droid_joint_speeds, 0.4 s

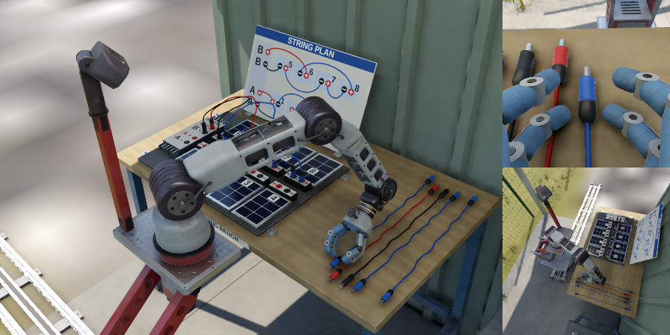R joints 24 71 79 -20 84 -102, 601 -261 30, -82 -1 -57, -1 100 0, 43, tips 18 -29 147, 18 30 147, -18 23 147, -18 -23 147. Torso joints 513. Camera -415 -1007 1267, 55 60 -58, 71 -70 -6

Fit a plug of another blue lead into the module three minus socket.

[0.00, 0.00, 0.01, 0.00, -0.01, 0.00, 0.66, 0.000, 0.000, 0.000, 0.000, 0.000, 0.000, 0.000, -0.038, -0.005, 0.000, 0.032, -0.003, 0.000]
